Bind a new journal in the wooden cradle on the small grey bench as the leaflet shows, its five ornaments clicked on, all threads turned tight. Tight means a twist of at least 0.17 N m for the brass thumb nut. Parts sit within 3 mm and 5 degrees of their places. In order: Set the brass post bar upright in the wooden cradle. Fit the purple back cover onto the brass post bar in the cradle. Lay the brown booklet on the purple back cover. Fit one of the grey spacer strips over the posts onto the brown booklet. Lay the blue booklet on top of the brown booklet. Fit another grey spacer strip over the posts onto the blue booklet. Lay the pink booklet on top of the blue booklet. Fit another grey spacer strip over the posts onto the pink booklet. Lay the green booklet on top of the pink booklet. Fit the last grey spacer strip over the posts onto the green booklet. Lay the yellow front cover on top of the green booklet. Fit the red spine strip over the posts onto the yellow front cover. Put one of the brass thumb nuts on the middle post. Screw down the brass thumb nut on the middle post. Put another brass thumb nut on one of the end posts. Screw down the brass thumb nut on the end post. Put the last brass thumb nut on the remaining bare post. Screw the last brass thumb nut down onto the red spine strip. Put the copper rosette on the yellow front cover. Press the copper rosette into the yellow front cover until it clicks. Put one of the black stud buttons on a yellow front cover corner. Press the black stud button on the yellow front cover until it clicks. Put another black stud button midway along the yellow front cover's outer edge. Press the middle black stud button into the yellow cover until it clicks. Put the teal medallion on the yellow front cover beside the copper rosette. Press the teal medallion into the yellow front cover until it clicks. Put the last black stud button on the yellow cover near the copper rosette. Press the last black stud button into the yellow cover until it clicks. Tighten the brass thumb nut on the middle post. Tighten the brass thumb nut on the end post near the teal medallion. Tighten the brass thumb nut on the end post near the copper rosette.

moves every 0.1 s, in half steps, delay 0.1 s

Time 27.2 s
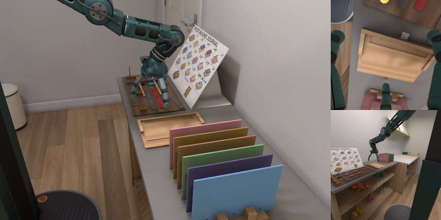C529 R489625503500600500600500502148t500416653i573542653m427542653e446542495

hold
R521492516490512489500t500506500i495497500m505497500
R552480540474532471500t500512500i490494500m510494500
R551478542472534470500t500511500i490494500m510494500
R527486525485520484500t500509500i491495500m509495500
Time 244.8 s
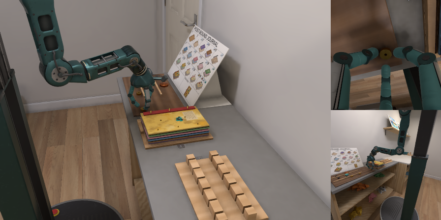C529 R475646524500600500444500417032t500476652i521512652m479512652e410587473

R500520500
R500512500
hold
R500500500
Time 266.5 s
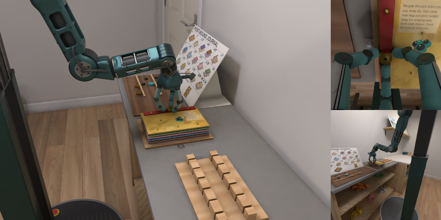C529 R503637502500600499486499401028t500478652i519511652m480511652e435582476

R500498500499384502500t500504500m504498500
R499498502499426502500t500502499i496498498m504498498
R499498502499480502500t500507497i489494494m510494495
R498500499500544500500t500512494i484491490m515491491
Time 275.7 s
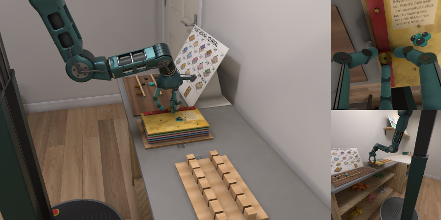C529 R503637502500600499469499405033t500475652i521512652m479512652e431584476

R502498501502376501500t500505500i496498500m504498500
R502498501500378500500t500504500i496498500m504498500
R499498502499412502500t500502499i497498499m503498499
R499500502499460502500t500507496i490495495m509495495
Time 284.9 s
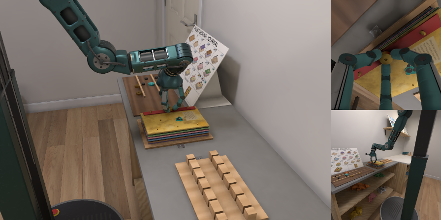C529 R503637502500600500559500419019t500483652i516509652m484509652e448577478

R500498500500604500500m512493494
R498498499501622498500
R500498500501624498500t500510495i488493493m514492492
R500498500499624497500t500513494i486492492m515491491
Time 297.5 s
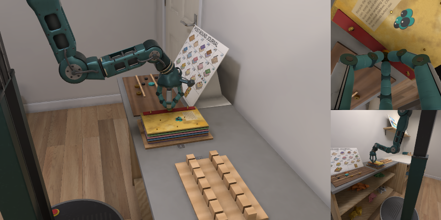C529 R503635502499600501411500455010t500487649i511506649m488507650e424585476

hold
R502506501498502499500t500520487i474485479m528484478
R502510501498504499500t500508495i487493491m514492491
Rt500493502i504503501m497502501
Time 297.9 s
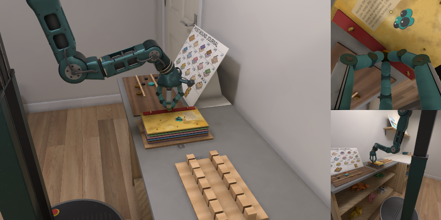C529 R503635502500600500410500456010t500487649i511506649m488507650e424585476

Rt500488503i511506503m490506503
Rt500486504i513508504m488507504
Rt500486504m487508504
Rt500496501i504502501m494503501
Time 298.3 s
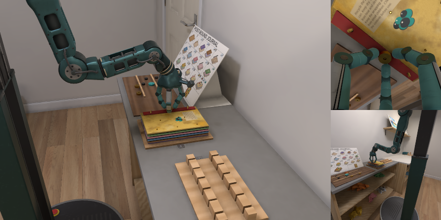C529 R503637502500600500410500457033t500475652i521512652m479512652e424585476

Rt500501500m499500500
Rm502499499
hold
hold
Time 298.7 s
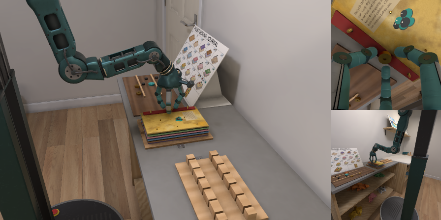C529 R503637502500600500410500457037t500474653i523513653m476514652e424585476

R497480505500498500500
R490460515498492499500t500503500i497498500m502499501
R475454539498476499500t500504498i496498498m503498499
R464462562498464499500t500510496i488493494m511494495
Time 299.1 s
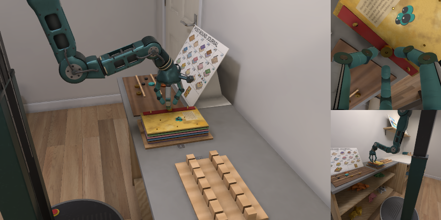C529 R502631504501600499412500453034t500475653i522513653m478513653e424585477

R453482584498458499500t500502499i498499499m502499499
R446502596499458502500t500505499i493496498m507496498
R443522599501460503500t500496502i505503503m496502503
R444530600502464501500
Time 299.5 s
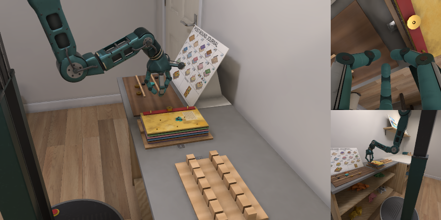C529 R491629522501600498429499429019t500481651i515509650m484509650e422585479

R443532599504466502500
R443528599503466504500t500498501i502501501
R440526600501466503500
R440526600502466501500
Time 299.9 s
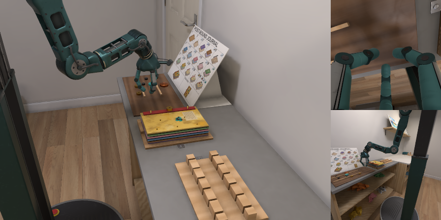C529 R479635542500600499449499414029t500477652i520511652m480511652e422585483

R440526600503466499500
R444526592503468499500
R463516560502480501500
R487506520502492501500
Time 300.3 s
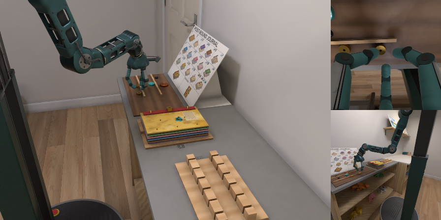C529 R467641562501600499471499404029t500477653i520511652m480511652e423583491

R500500500
R502500496
R501502498
R501514498502500501500
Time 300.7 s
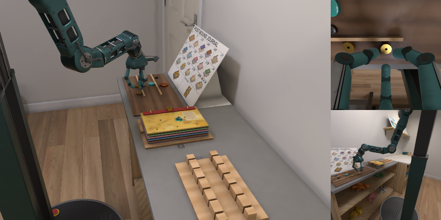C529 R467641563500600500472500404029t500477653i520511652m480511652e423583492

R502528496
R500534496
R500530496
R499526497
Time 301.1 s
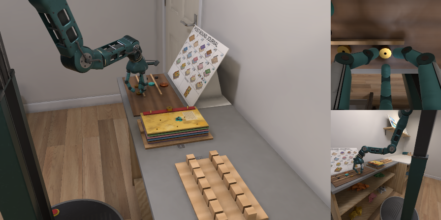C529 R467646562500600500472500404029t500477653i520511652m480511652e423583492

R501520498
R500512500
hold
hold
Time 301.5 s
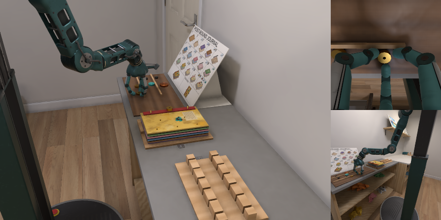C529 R467650562500600500472500404029t500477653i520511652m480511652e424583492

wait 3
R502500501
hold
hold
Rt500501500m501500500
hold
hold
Ri500500501
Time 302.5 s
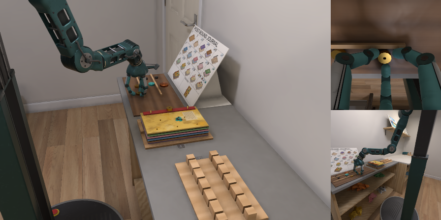C529 R467650562500600500472500404028t500478653i519511652m481511652e424583492

hold
hold
R502502501t500505500i496498500m504498500
Rt500504498i495497497m505497498
Rt500509496i489494494m511494495
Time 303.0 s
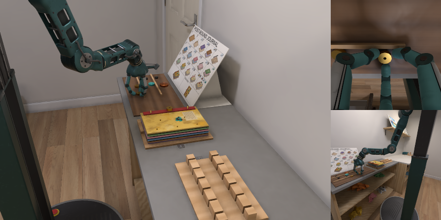C529 R467650562500600500472500404026t500479653i518511653m482511652e424583492

Rt500511495i486492493m514492493
Rt500508497i490494496m510494495
hold
Rt500508496
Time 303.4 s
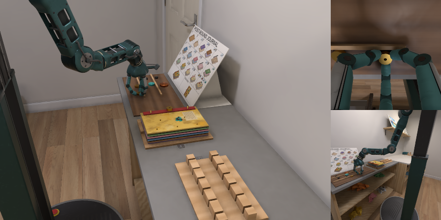C529 R467650562500600500472500404019t500482652i515509651m485509651e424583492

Rt500509496i490494495
Rm510494495
R500494500i489493494
R501482498t500509496m511493494
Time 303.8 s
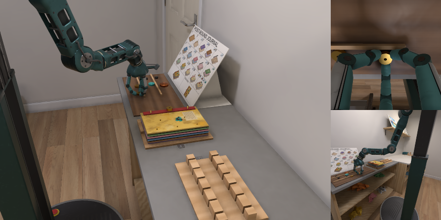C529 R467650562500600500472500404019t500482652i515509652m485509651e424583492

R510468489500496500500t500510496i489493494m511493494
R524460474499490502500i489493494m511493494
R545460456496482503500i488493494m511493494
R563464438496474503500i488492493m512492493
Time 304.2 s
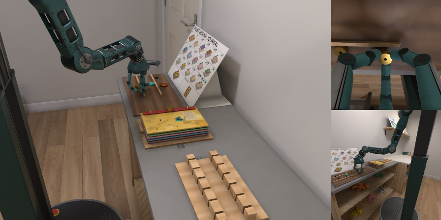C529 R469644560500600500475500403019t500482652i515509652m485509651e424583491

R577466425496468503500t500511495i488492493m512492493
R582470419496464503500i488492493m512492493
R583470417499462502500t500512495i487491493m513491493
R581472416499462502500i487491493m513491493
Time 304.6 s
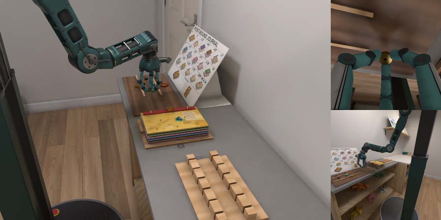C529 R484637545498600498496498400018t500482652i515508651m485509651e432582489

R580470415499464502500i487491493m513491493
R578466414499464502500
R577472411500464500500t500512494i487491492m513491493
R576482409503464499500i487491492m513491493
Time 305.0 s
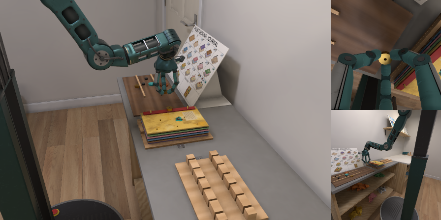C529 R500631527498600498523499403018t500482652i515508652m485509651e445577487

R572498409503464499500i487491492m513491493
R571512406504464497500i487491492m513491492
R554516426502470496500i487491492m513491492
R528510463i488491493m513491493
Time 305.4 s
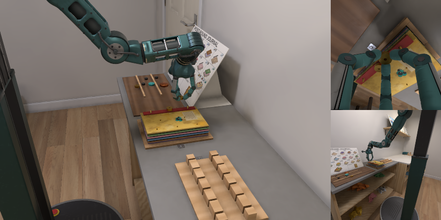C529 R516630508499600500547501412018t500482652i514508651m485509651e460569481

Ri488491493m512491493
Ri488491493m512491493
Ri488491493m512491493
Ri488491493m512490493
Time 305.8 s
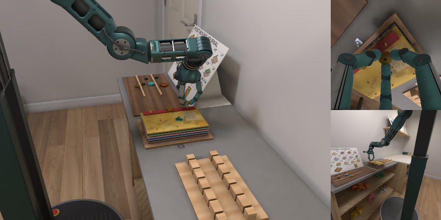C529 R519631503500600500553500415018t500482652i514508651m485509651e464566480

R502500501i488491493m512490493
R506504510502500501500i488491493m512490493
R510510516504500500500i488491493m512490493
R510512516i488491493m512490493
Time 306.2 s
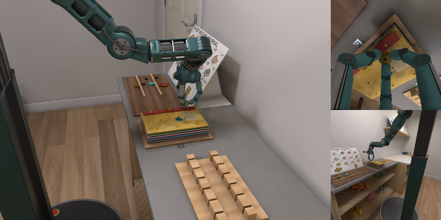C529 R520632504500600501553501415018t500482652i514508651m485509651e465565480

R506512510i488491493m512490493
R502512505i488490493m512490493
R501512503i488490493m512490493
R500512500i488490493m512490493
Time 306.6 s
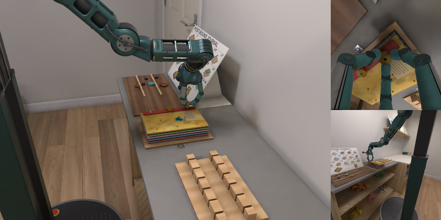C529 R521634507500600502553502415018t500482652i514508651m485509651e467563481

R500510500i488490493m512490493
R500508500i488490493m512490493
Ri488490493m512490493
Ri488490492m512490492
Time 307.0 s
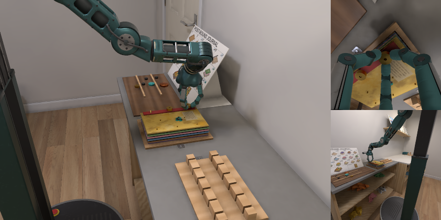C529 R521637507500600502553502415018t500482652i515508652m485509651e468563481

Ri488490493m512490493
R500500500500508500500t500513494i487489492m513489492
R500500500498546499500t500514493i486489491m514488491
R500500500496590500500i486489491m514488491
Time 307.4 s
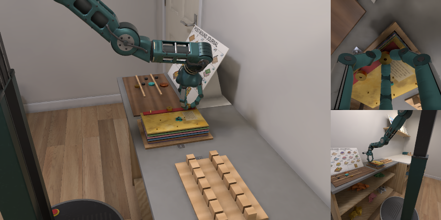C529 R521636507500600502548502412018t500482652i514508651m485509651e467563481

R500500500497614501500i486489491m514488491
R500500500500618500500i486489491m514488491
R500500500500618500500i486489491m514488491
R500500500500618500500t500511495i489491494m511491494
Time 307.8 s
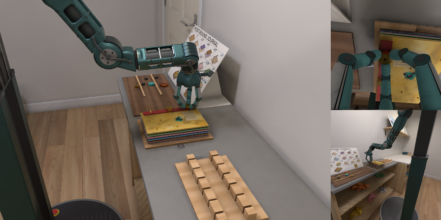C529 R521637507500600500472500404018t500482652i514508651m485509651e453574479

R500500500500614500500t500504498i496497498m504497498
R500500500499608497500t500499500i501500500m499500500
R502500501501574498500t500499500i501501500
R503500499501528498500t500498500i501501500m499501500
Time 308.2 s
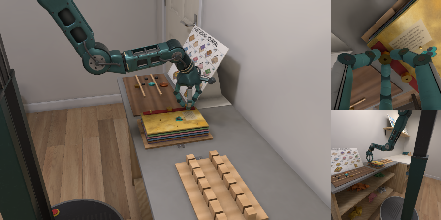C529 R521636507500600500412500452021t500481652i516509652m483510652e443579481

R501500498499472502500t500498500i502501500m499501500
R500502500497426501500t500495500i505503500m497502499
R500502500500396500500m496502499
R500500500500382500500m497502500
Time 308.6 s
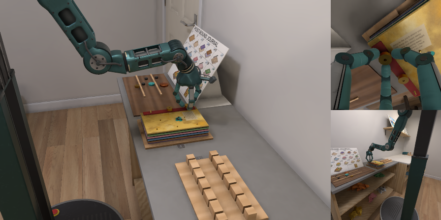C529 R521637507500600499429499430028t500477652i519511652m481511652e444579480

R502498501502376501500t500504500i497498500m502499501
R504498502502376501500t500504500i497498500m502499501
R502500501502376501500m503498501
R500500500500376500500t500504500i496498500m504498500
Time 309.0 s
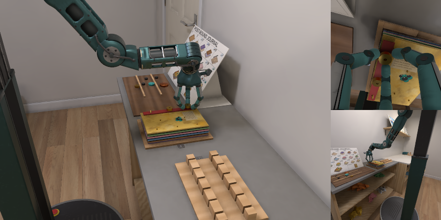C529 R521637507500600500519500402026t500479652i518510652m481511653e460569480

R499498502500402500500t500499500m504497500
R499498502500450500500t500503499i496498499m504497498
R500500500500512500500t500507496i491495494m510494494
R500500500500572500500t500512494i485491490m516491490
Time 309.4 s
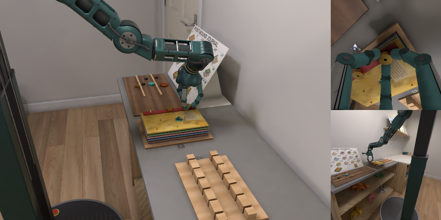C529 R521637507500600500555500416020t500481651i515509652m484509652e468563482

R500498500500610500500t500509496i489493493m512493493
R500498500500624500500i490494495
R500498500501626498500t500510496i489493494m513493493
R500498500501624498500t500511495i487492493m515491492
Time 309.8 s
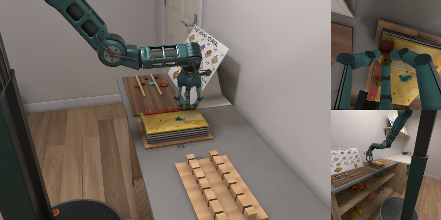C529 R521637507499600499486499401019t500481651i514508651m485509651e456572479

R500498500501620498500t500506497i493496496m508496496
R500498500500614500500t500499500i500500499m500500501
R502496501501598498500i501501500m499500500
R502498501501558498500t500498500i501501500m499501500
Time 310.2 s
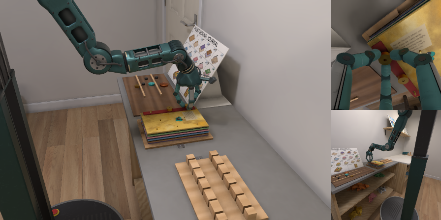C529 R521637506499600500418499443021t500480651i515509651m483510652e444579480

R500500500501508498500t500498500i502501500m499500499
R498502499499452502500t500497500i502501500m499501499
R498502499499412502500i502501500
R502500501500388500500i503502500m498501499
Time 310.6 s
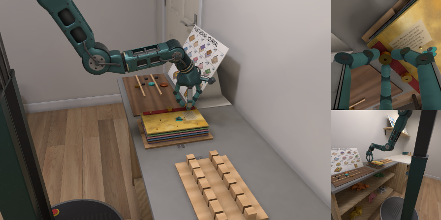C529 R521636507500600500421500438026t500478651i517510651m481511652e442579481

R502500501500380500500t500500502i501501502m500500501
R502500501500376500500t500502501i499499501m502499501
R502500501500376500500t500503501i498499501
R502498501502376501500t500505500i496498500m504498500
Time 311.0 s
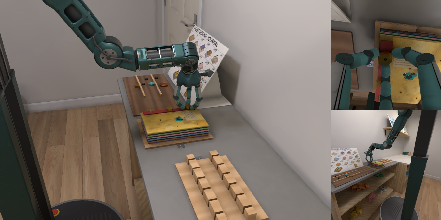C529 R521637507500600499495499400026t500478652i518511652m481511652e453574479

R499498502502382501500t500502499i498499499m502499499
R499498502502420501500t500506497i492496496m508495496
R500498500500472500500t500511494i486492492m515491491
R500500500498538499500t500511495i485491492m516491491
